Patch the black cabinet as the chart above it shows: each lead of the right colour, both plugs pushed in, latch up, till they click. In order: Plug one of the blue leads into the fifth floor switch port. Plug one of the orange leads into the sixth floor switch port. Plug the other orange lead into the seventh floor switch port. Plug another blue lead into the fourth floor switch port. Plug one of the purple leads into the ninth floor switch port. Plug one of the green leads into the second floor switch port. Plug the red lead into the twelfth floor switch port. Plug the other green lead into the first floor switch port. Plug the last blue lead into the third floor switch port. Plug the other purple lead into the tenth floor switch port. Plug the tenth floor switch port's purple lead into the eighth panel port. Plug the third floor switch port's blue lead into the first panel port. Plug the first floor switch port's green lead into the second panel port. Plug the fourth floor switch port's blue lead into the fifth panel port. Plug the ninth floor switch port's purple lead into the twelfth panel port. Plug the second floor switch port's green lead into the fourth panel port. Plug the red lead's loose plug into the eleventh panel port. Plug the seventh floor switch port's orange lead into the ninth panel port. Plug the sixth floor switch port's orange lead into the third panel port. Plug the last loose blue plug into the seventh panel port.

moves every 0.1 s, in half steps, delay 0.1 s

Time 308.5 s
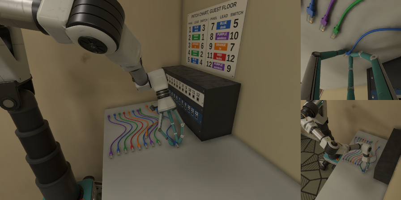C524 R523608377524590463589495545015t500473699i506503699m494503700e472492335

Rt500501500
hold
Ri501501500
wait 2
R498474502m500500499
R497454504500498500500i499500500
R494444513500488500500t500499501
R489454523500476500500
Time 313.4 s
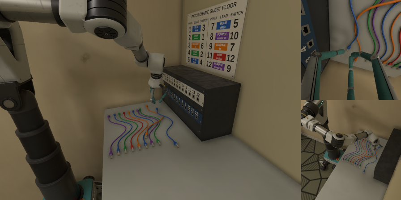C524 R500594459490591540401494488016t500471700i506504699m494503699e471486356

R490496549500452498500e480538576
R490494549500454498500e475530581
R490494543500460498500
R490496533498470500500
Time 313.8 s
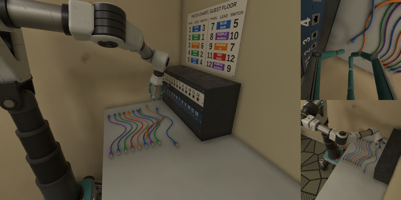C524 R498593467480591536408495462016t500471700i506504699m494503699e467492368

R493496519498482500500
hold
hold
R496498499
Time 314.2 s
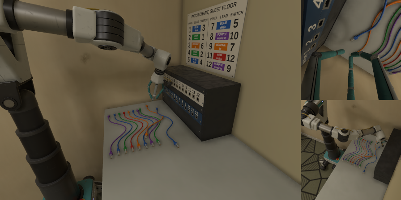C524 R497593470477591534411494455016t500471700i506504699m494503699e465493373

hold
hold
R501510490502506500500
R505522478502514500500
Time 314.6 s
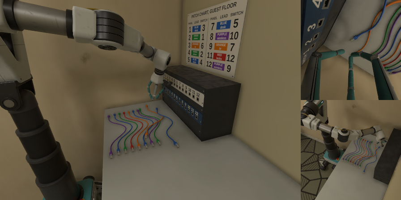C524 R497593469477591534411494456016t500471700i506504699m494503699e466493373

R509540465502522500500
R509548459502526500500
R506550467502522500500e504520466
R503544478502514500500
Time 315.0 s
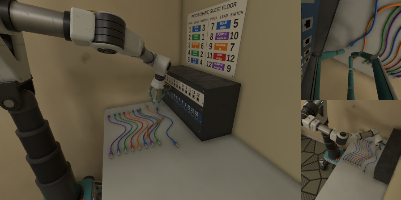C524 R499600464481591538406495466016t500471700i506504699m494503699e467496367

R499530492
hold
hold
R498498502500500498500
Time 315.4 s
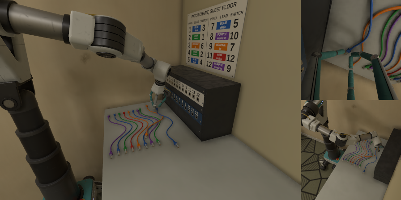C524 R500605462483590539405494470016t500471700i506504699m494503699e467498365

hold
hold
hold
R498510500498502500500
R498520500
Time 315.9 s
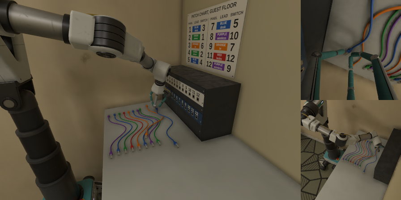C524 R500605462483590539405495470016t500471700i506504699m494503699e467498364

R496520499498502500500
R496510499498502500500
R496502499
Ri500499500
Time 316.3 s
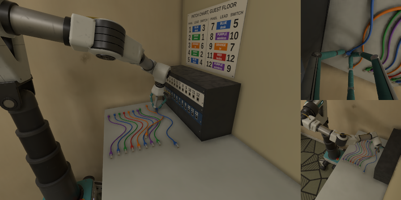C524 R500608462484591539404495472016t500471699i506504699m494503699e466500366

hold
Rt500501500
Rt500505500i497498500m504498500
hold
Rt500505500
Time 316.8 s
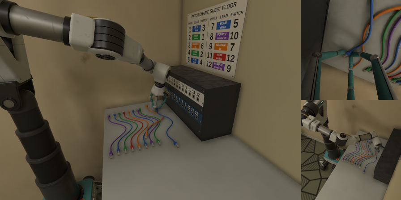C524 R500608462484591538404495472012t500475699i505502700m494502700e466500366

Rt500505500
Rt500505500
Rt500502499i496498498m506498497
Rt500507497i489494495m513494494
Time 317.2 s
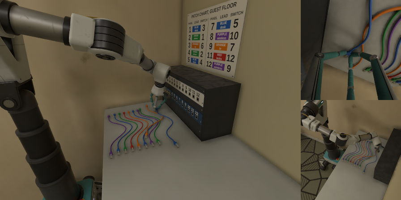C524 R500608462484591538404495472009t500478700i504502700m495502700e466500366

Rt500512496i482490492m519490491
Rt500513496i481489491m520490491
hold
Rt500508498i487493494m514494494
